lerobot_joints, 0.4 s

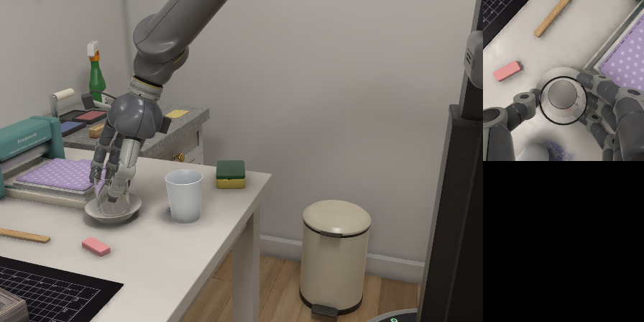R joints 71 63 -6 74 -139 -28 -133, 300 -726 75, 24 -32 -92, -79 -62 0, 58, tips 0 -42 176, 30 27 178, 0 39 178, -30 28 178. Torso joints 820. Camera 1012 -217 448, -88 -30 -37, -33 95 0
{"j1.pos": 71.3, "j2.pos": 62.9, "j3.pos": -5.9, "j4.pos": 74.1, "j5.pos": -139.0, "j6.pos": -28.2, "j7.pos": -132.6, "grip.pos": 38, "thumb_x.pos": 0.0, "thumb_y.pos": -41.6, "thumb_z.pos": 175.8, "index_x.pos": 30.3, "index_y.pos": 26.6, "index_z.pos": 178.3, "middle_x.pos": 0.0, "middle_y.pos": 39.4, "middle_z.pos": 177.9, "ring_x.pos": -30.3, "ring_y.pos": 27.8, "ring_z.pos": 178.4, "t1.pos": 819.8}

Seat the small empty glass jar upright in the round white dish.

{"j1.pos": 71.4, "j2.pos": 63.8, "j3.pos": -5.6, "j4.pos": 73.6, "j5.pos": -138.8, "j6.pos": -27.5, "j7.pos": -133.2, "grip.pos": 29, "thumb_x.pos": 0.0, "thumb_y.pos": -33.3, "thumb_z.pos": 174.4, "index_x.pos": 30.3, "index_y.pos": 21.2, "index_z.pos": 177.2, "middle_x.pos": 0.0, "middle_y.pos": 35.0, "middle_z.pos": 177.2, "ring_x.pos": -30.3, "ring_y.pos": 22.2, "ring_z.pos": 177.2, "t1.pos": 819.9}
